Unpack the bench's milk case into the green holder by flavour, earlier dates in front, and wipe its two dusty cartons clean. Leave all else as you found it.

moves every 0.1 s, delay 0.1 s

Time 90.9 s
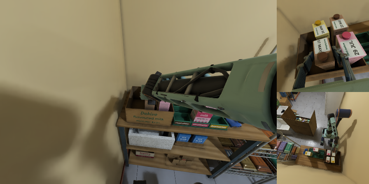C536 R515592363505568573600500493070e541508237 E504535

hold
hold
hold
hold
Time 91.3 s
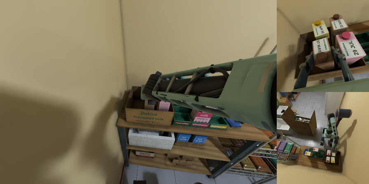C536 R515591363505568573600500493059e541508237 E504535

hold
hold
R499486501
R500471501
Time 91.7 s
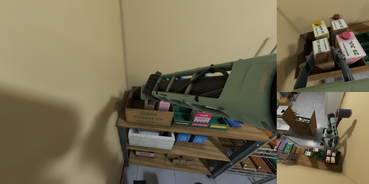C536 R515589362506570571600500492058e541508237 E504535

R500452501
R500440500503500500500
R500435501
R500436501
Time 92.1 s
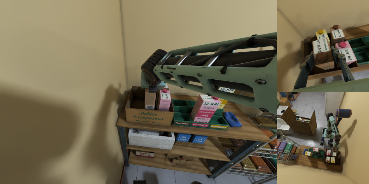C536 R514570362506571571600499493058e546509233 E504535

R500439501504497500500e512502495
R499438500504493500500e514503497
R500439499503490501500e514503498
R502440499503487501500e515503500
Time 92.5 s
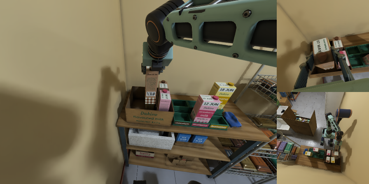C536 R514546362499571571600500502058e551510233 E504535

R508445496503485500500
R517453492503484500500
R528461489503483501500
R536469487503483501500
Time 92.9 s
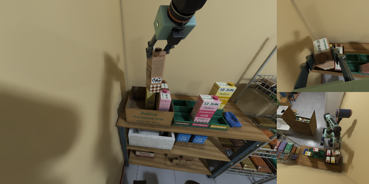C536 R520527359480570569596501527058e559512234 E504535

R540477487502482500500e535512500
R541483488502482500500e536513506
R542489491501482501500e535514510
R543494492501482501500e535516514
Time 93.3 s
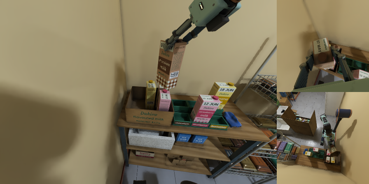C536 R538520354462569561585501552058e574517236 E504535

R543501494501481500500
R541509498501481500500
R536517501501482501500
R532524503501482501500
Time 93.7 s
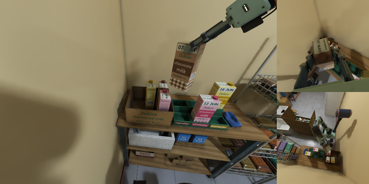C536 R555523353446569548567501574058e588524246 E504535

R527532504501481501500
R521537505500481500500
R516542504500481500500
R513544503500482500500
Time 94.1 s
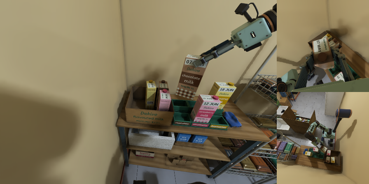C536 R566543356433569529540500592058e601536258 E504535

R510548501500483501500
R508552501500483501500
R505552500500484500500
R503547500499487500500
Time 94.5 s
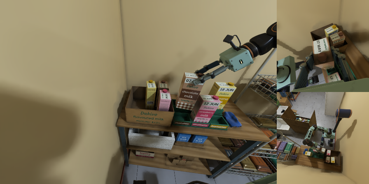C536 R569563357428568514519500598058e610549266 E504535

R502540498499491500500
R502529499500495500500
R501514498
hold
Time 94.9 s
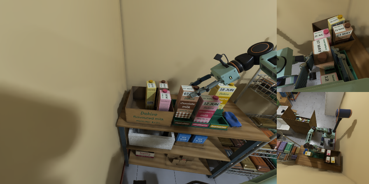C536 R570577357428569507510501600058e613556268 E504535

hold
R501497500500500501500
hold
hold
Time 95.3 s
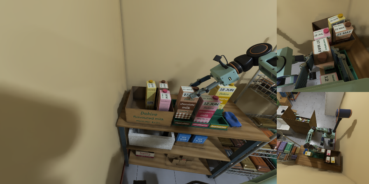C536 R570577357428569507510501600058e613556268 E504535

R501498498
R503500498
R504502498501499501500
R504502499
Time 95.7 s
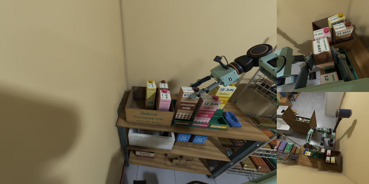C536 R571578356427569507509500600058e614557268 E504535

R503502499
R502503499
R501503499
R501503499
